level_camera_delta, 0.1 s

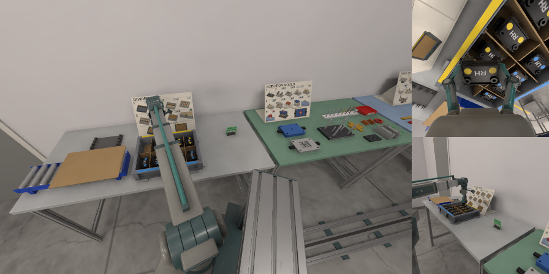R -283 671 716, 1 100 0, 80 -1 -60, 69. Base. Camera 799, 0 70 71, 100 0 0

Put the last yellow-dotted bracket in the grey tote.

R446502476500540501489 B500500500
